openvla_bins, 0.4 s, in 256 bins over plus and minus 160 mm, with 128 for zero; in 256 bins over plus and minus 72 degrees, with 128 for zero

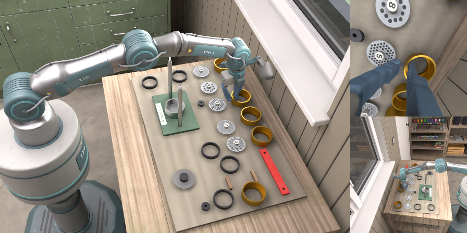R 251 -87 1541, 8 62 78, 94 -32 15, 20. Base. Camera 1182, 0 -64 -77

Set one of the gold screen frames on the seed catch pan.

129 138 140 129 128 128 0 128 128 128
